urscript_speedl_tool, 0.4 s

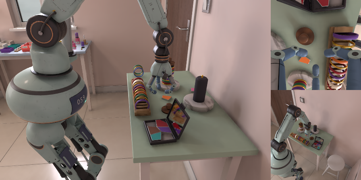R 107 410 768, -1 100 0, -89 0 46, 45, tips 0 -31 132, 26 15 133, -27 15 133. Base. Camera 494, -1 46 89, 100 2 0

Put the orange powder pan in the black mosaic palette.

speedl(in_tool([-0.201, -0.022, 0.079, -0.01, 0.00, -0.22]), a=5)
rq_move(175)
set_thumb([0.000, 0.000, 0.000])
set_index([0.000, 0.000, 0.000])
set_middle([0.000, 0.000, 0.000])
set_base([0.000, 0.000, 0.000])
